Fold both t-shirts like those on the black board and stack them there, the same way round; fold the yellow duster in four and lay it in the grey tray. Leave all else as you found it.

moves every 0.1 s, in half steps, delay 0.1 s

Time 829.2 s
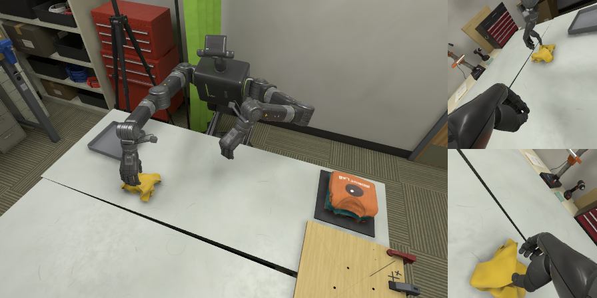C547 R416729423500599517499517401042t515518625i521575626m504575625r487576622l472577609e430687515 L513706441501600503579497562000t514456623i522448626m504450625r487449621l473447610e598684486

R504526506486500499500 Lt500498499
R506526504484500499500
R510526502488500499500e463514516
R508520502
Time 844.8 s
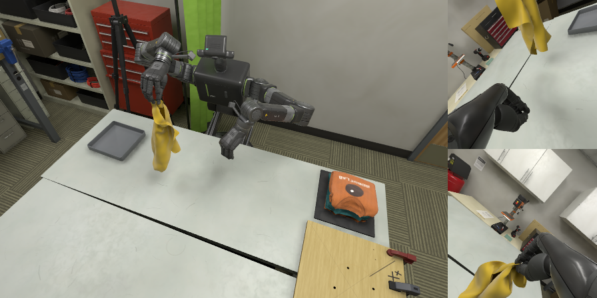C547 R447639444488589455478454414000t513538625i522547624m502548626r487547621l472549609e415647542 L513706441501600503579497562000t514456623i523448626m504450625r487449621l473447610e598684486

Li499503499
hold
Lt500497499
hold
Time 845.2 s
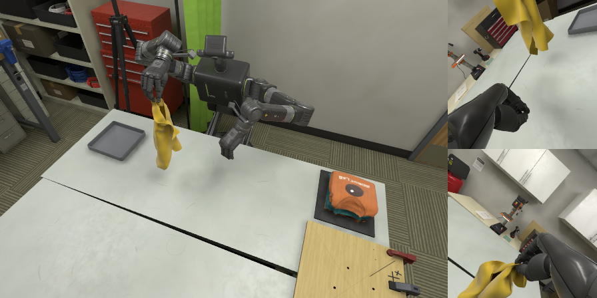C547 R447639444488588455478453415000t513538625i522547624m502548626r487547621l472549609e416646542 L513706441501600503579497562000t514456623i522448626m504450625r487449621l473447610e598684486

hold
hold
hold
hold
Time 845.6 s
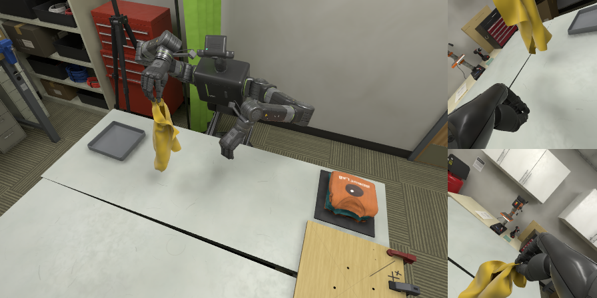C547 R447639444488588455478453415000t513538625i522547624m502548626r487547621l472549609e416646542 L513706441501600503579497562000t514456623i522448626m504450625r487449621l473447610e598684486

hold
hold
hold
hold
